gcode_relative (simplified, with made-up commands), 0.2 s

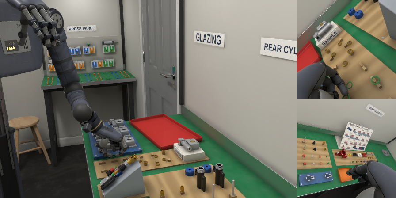R 461 -218 511, 0 0 -100, 100 0 0, 96, tips 15 -12 123, 21 106 124, 4 106 125, -13 107 122, -28 104 102. L 434 121 24, 1 1 -100, -82 -57 -2, 2, tips 18 -33 106, 19 -57 108, 6 -44 72, -10 -40 64, -22 -40 58. Base. Camera 1046 -775 566, -43 86 -27, 90 44 -3

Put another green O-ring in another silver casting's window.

T2 G91 G1 X-16.0 Y39.9 Z22.5 A0.0 B-0.1 C0.9 S1.0
